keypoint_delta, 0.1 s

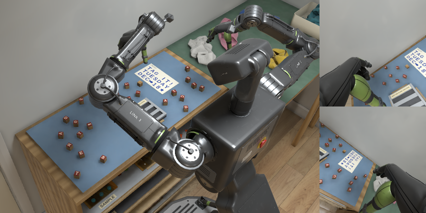R 309 904 1215, 0 100 0, -70 0 71, 96, tips 15 -12 123, 21 106 124, 4 106 125, -13 107 122, -28 104 102. L -45 864 1089, 0 100 0, 70 0 -71, 80, tips 15 12 123, 18 -106 124, 4 -61 109, -13 -66 115, -26 -78 109. Base. Camera 1203, 4 73 68, 100 -6 0

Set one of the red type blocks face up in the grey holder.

R500500500500500500500500500 L500500500494500506506500493t500500500i498500500m502517466r502526453l505540454 B500500500
